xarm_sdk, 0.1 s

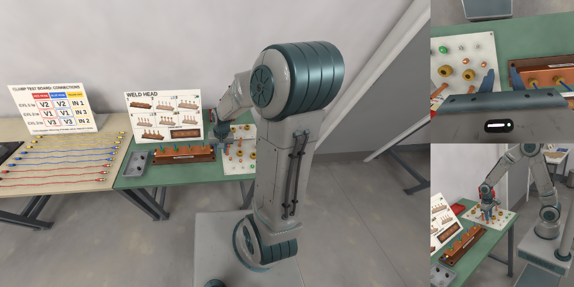R 440 103 103, 0 0 -100, -2 100 0, 34. Base. Head -2 50. Camera 1 147 678, 65 -3 -76, -4 -100 0
arm.set_servo_cartesian([440.2, 102.9, 103.0, 179.8, 0.1, -178.6])
arm.set_gripper_position(262)
base.move(0.0, 0.0, 0.0)
head.move(-2.4, 49.6)

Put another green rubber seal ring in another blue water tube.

arm.set_servo_cartesian([428.1, 52.6, 90.9, 180.0, 0.0, -178.6])
head.move(-2.3, 49.6)
